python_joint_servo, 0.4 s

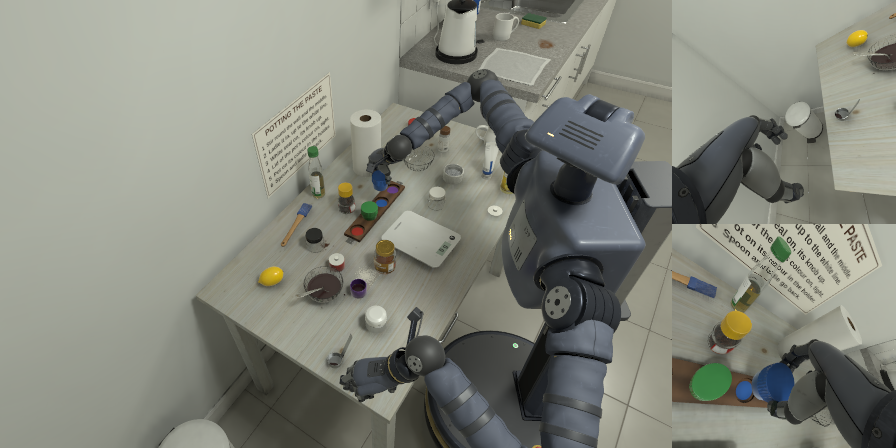R joints 104 83 -124 118 44 -82 94, 431 -486 888, -12 -11 -99, 62 -79 1, 48, tips 15 14 125, 24 79 125, 6 76 125, -10 43 56, -22 42 51. L joints 27 66 -24 131 51 -81 43, 460 283 954, 0 0 -100, -100 9 0, 71, tips 15 -4 124, 24 -90 125, 6 -89 125, -10 -41 66, -22 -39 60. Torso joints 678. Base. Camera 441 720 1957, 9 -67 -73, -100 -6 -7
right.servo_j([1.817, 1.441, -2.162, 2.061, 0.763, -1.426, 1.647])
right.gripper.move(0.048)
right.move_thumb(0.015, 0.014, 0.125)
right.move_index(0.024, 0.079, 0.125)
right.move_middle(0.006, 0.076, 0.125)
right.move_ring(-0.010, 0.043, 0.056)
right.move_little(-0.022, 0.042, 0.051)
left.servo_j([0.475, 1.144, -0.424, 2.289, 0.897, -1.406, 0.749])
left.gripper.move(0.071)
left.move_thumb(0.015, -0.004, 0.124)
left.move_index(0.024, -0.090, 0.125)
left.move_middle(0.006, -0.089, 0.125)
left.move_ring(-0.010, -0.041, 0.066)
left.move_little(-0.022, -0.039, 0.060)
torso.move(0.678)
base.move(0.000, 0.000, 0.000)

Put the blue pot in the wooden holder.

right.servo_j([1.803, 1.438, -2.167, 2.054, 0.752, -1.411, 1.656])
right.gripper.move(0.034)
right.move_thumb(0.018, 0.049, 0.115)
right.move_index(0.022, 0.059, 0.121)
right.move_middle(0.006, 0.059, 0.120)
right.move_little(-0.021, 0.042, 0.051)
left.move_thumb(0.015, -0.004, 0.125)
left.move_middle(0.006, -0.090, 0.125)
left.move_little(-0.021, -0.039, 0.060)
